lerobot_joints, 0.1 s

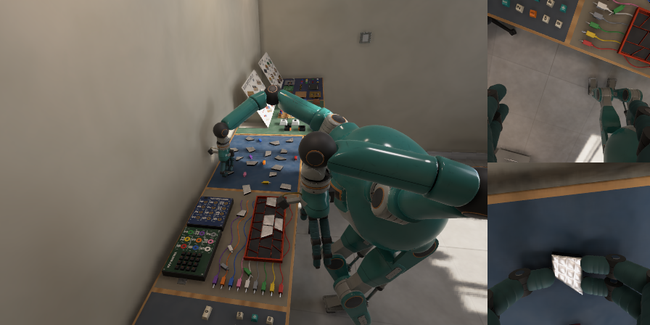R joints 136 77 -118 88 112 -71 141, 565 -339 5, -2 -2 -100, -36 -93 3, 23, tips 0 -22 129, 12 19 130, -12 19 130. L joints 51 135 0 104 -44 100 -66, 368 378 266, 0 0 -100, 0 -100 0, 126, tips 0 75 145, 12 -74 147, -12 -74 147. Torso joints 348. Base. Camera 535 865 786, -4 -85 -52, -99 9 -8
{"right_j1.pos": 135.7, "right_j2.pos": 77.0, "right_j3.pos": -118.5, "right_j4.pos": 88.2, "right_j5.pos": 112.0, "right_j6.pos": -70.6, "right_j7.pos": 140.7, "right_grip.pos": 19, "right_thumb_x.pos": 0.0, "right_thumb_y.pos": -21.6, "right_thumb_z.pos": 128.9, "right_index_x.pos": 11.5, "right_index_y.pos": 19.0, "right_index_z.pos": 130.1, "right_middle_x.pos": -11.5, "right_middle_y.pos": 18.9, "right_middle_z.pos": 130.2, "left_j1.pos": 50.7, "left_j2.pos": 134.8, "left_j3.pos": 0.1, "left_j4.pos": 103.9, "left_j5.pos": -44.0, "left_j6.pos": 99.5, "left_j7.pos": -65.7, "left_grip.pos": 100, "left_thumb_x.pos": 0.0, "left_thumb_y.pos": 75.1, "left_thumb_z.pos": 145.4, "left_index_x.pos": 11.5, "left_index_y.pos": -74.1, "left_index_z.pos": 146.5, "left_middle_x.pos": -11.5, "left_middle_y.pos": -74.1, "left_middle_z.pos": 146.5, "t1.pos": 347.9, "forward.pos": 0.0, "left.pos": 0.0, "turn_left.pos": 0.0}

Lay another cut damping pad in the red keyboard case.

{"right_j1.pos": 135.9, "right_j2.pos": 77.1, "right_j3.pos": -118.2, "right_j4.pos": 88.3, "right_j5.pos": 111.9, "right_j6.pos": -71.0, "right_j7.pos": 139.3, "right_grip.pos": 7, "right_thumb_x.pos": 0.0, "right_thumb_y.pos": -18.0, "right_thumb_z.pos": 128.0, "right_index_x.pos": 11.5, "right_index_y.pos": 16.7, "right_index_z.pos": 129.3, "right_middle_x.pos": -11.5, "right_middle_y.pos": 15.6, "right_middle_z.pos": 129.3, "left_j1.pos": 50.7, "left_j2.pos": 134.8, "left_j3.pos": 0.2, "left_j4.pos": 103.9, "left_j5.pos": -44.0, "left_j6.pos": 99.5, "left_j7.pos": -65.7, "left_grip.pos": 100, "left_thumb_x.pos": 0.0, "left_thumb_y.pos": 75.1, "left_thumb_z.pos": 145.4, "left_index_x.pos": 11.5, "left_index_y.pos": -74.1, "left_index_z.pos": 146.5, "left_middle_x.pos": -11.5, "left_middle_y.pos": -74.1, "left_middle_z.pos": 146.5, "t1.pos": 347.8, "forward.pos": 0.0, "left.pos": 0.0, "turn_left.pos": 0.0}
